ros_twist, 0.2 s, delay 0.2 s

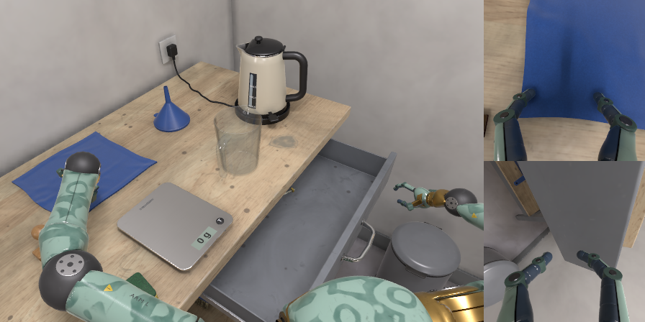R 473 -348 62, 75 32 -57, 53 22 82, 26, tips 0 -19 96, 0 18 97. L 509 474 168, 31 35 -88, 75 -66 0, 63, tips 0 38 97, 0 -37 97. Camera -116 175 783, 75 -11 -66, -17 -98 -3

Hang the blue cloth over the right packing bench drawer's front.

right_twist: {linear: {x: 0.000, y: 0.000, z: 0.000}, angular: {x: 0.00, y: 0.00, z: 0.00}}
right_gripper: {position: 0.026}
right_thumb: {thumb_x: 0.000, thumb_y: 0.000, thumb_z: 0.000}
right_index: {index_x: 0.000, index_y: 0.000, index_z: 0.000}
left_twist: {linear: {x: 0.002, y: 0.000, z: 0.000}, angular: {x: 0.00, y: 0.00, z: 0.00}}
left_gripper: {position: 0.064}
left_thumb: {thumb_x: 0.000, thumb_y: 0.000, thumb_z: 0.000}
left_index: {index_x: 0.000, index_y: 0.000, index_z: 0.000}
